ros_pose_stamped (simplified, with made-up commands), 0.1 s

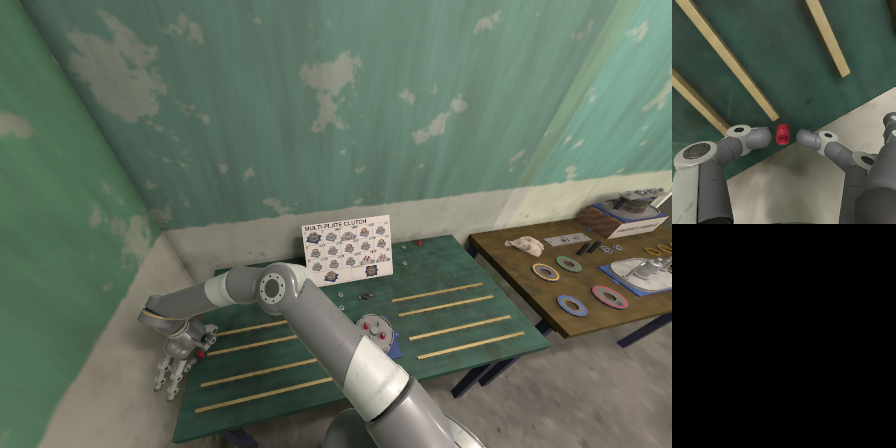R 353 636 13, 0 0 -100, -91 41 0, 30, tips 0 -28 158, 30 124 157, 0 25 160, -30 124 157. Base. Camera 26 159 864, 78 2 -63, 3 -100 0
pose: {position: {x: 0.3531, y: 0.6358, z: 0.0127}, orientation: {x: 0.543, y: -0.839, z: 0.001, w: 0.001}}
gripper: {position: 0.0297}
thumb: {thumb_x: 0.0000, thumb_y: -0.0275, thumb_z: 0.1578}
index: {index_x: 0.0303, index_y: 0.1242, index_z: 0.1566}
middle: {middle_x: 0.0000, middle_y: 0.0255, middle_z: 0.1604}
ring: {ring_x: -0.0303, ring_y: 0.1245, ring_z: 0.1569}
base: {forward: 0.0000, left: 0.0000, turn_left: 0.000}

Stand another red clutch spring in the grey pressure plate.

pose: {position: {x: 0.3524, y: 0.6359, z: 0.0108}, orientation: {x: 0.544, y: -0.839, z: 0.001, w: 0.000}}
gripper: {position: 0.0299}
thumb: {thumb_x: 0.0000, thumb_y: -0.0273, thumb_z: 0.1579}
index: {index_x: 0.0303, index_y: 0.1241, index_z: 0.1567}
middle: {middle_x: 0.0000, middle_y: 0.0256, middle_z: 0.1603}
ring: {ring_x: -0.0303, ring_y: 0.1247, ring_z: 0.1575}
